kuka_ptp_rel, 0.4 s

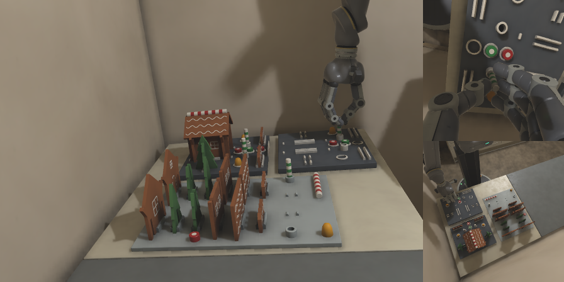R joints 44 35 -9 121 26 26 -93, 370 -354 86, 14 1 -99, 99 8 14, 7, tips 0 -15 175, 30 8 176, 0 16 179, -30 8 176. Torso joints 884. Base. Camera 650 856 446, 9 -95 -30, -99 -5 -13

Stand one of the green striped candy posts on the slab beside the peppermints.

PTP_REL {A1 0.76, A2 1.36, A3 0.93, A4 -0.36, A5 0.88, A6 -1.28, A7 -0.29}
GRIP(0.0)
